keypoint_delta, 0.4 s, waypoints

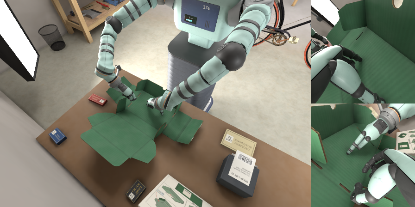R -169 701 507, 2 100 3, 81 0 -59, 15, tips 13 19 91, 15 55 91, 5 37 57. L -41 750 469, -1 100 1, 80 1 -60, 61, tips 13 12 102, 13 -87 104, 5 -37 62. Base. Camera 761, -4 83 56, 100 5 0

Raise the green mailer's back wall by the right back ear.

R498502496504499499497499504t502504499i500501500m500499505 L501514499489500510512501491t504494501i498513502m500500500 B500500500
